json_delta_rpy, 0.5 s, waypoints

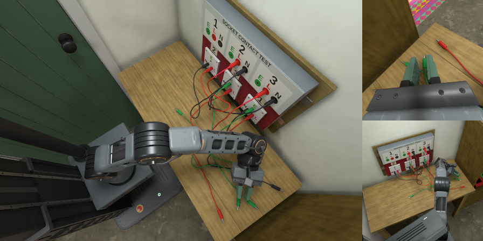R 428 -380 843, -59 -63 -51, -73 68 0, 19. Base. Camera 294 -270 1541, 15 33 -93, 82 -56 -7

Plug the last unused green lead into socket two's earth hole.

{"arm": {"position": {"x": -0.3, "y": -2.4, "z": -20.1}, "rotation": {"roll": -0.2, "pitch": 0.7, "yaw": -2.5}}}
